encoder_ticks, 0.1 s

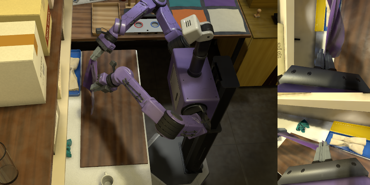R joints 136 70 64 123 -73 -59 -135, 532 -188 239, 67 39 -64, 49 -87 -2, 2. L joints 143 27 61 111 77 58 -31, 535 9 240, 66 -25 -71, -71 10 -70, 6. Torso joints 742. Base. Camera 494 979 1540, -11 -58 -81, -99 10 6
3599,2844,2780,3451,1221,1372,510,2,3673,2355,2744,3309,2924,2712,1694,6,742,0,0,2048

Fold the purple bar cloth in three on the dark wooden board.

3603,2829,2779,3450,1216,1365,527,4,3670,2347,2748,3303,2923,2711,1702,5,742,0,0,2048
